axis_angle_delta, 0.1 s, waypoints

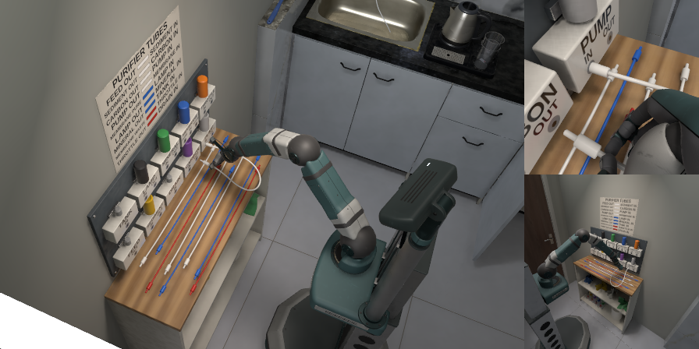R 686 -210 891, 50 45 -75, 6 -87 -48, 0, tips 18 38 107, 19 52 109, 7 45 63. Base. Camera 115 889 2517, 18 -57 -80, -92 -38 6

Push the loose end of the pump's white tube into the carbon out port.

position: 0.5 0.0 -0.1; rotation: -0.48 -0.45 -0.76 0.5; thumb: 0.2 1.4 -0.8; index: 0.3 -1.3 -0.9; middle: 0.0 0.0 0.1
base: 0.0 0.0 0.1
